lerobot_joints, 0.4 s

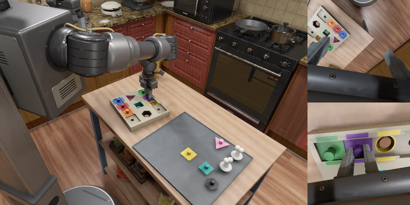R joints 73 19 -106 63 -64 -5 -17, 575 -214 52, 0 0 -100, -46 -89 0, 19. L joints 136 5 -92 125 -61 37 -141, 315 15 490, 0 0 -100, 0 100 0, 110. Torso joints 913. Base. Camera -353 -615 832, 72 28 -64, 38 -92 2
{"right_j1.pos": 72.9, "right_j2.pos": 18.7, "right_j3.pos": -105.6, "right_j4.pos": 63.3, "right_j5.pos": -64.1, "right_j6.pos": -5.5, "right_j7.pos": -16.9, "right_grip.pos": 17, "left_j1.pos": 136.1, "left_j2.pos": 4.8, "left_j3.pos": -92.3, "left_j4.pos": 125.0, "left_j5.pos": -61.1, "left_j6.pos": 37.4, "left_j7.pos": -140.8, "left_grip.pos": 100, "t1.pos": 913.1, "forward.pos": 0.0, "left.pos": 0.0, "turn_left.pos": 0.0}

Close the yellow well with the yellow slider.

{"right_j1.pos": 72.9, "right_j2.pos": 18.7, "right_j3.pos": -105.6, "right_j4.pos": 63.4, "right_j5.pos": -64.1, "right_j6.pos": -5.4, "right_j7.pos": -16.9, "right_grip.pos": 29, "left_j1.pos": 136.1, "left_j2.pos": 4.8, "left_j3.pos": -92.3, "left_j4.pos": 125.0, "left_j5.pos": -61.1, "left_j6.pos": 37.4, "left_j7.pos": -140.8, "left_grip.pos": 100, "t1.pos": 913.1, "forward.pos": 0.0, "left.pos": 0.0, "turn_left.pos": 0.0}
